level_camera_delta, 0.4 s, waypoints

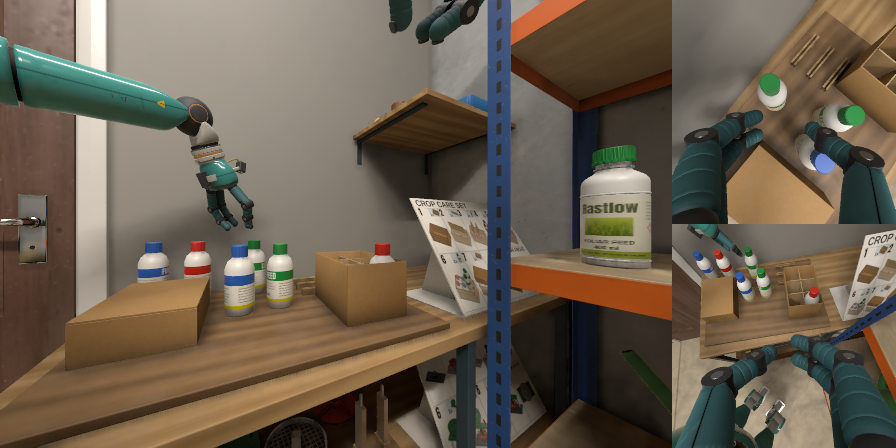R 71 -176 188, -20 78 60, 95 0 32, 15, tips 0 -16 145, 12 16 147, -12 16 147. L -235 -3 539, 21 89 40, 88 0 -47, 46, tips 0 32 146, 12 -31 147, -12 -31 146. Base. Head 23 0. Camera 197, 0 0 100, 100 0 0

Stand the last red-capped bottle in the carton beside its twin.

R500500500500500500501t500500500i500500500m500500500 L385512523505478496501t500500500i500500500m500500500 B500500500
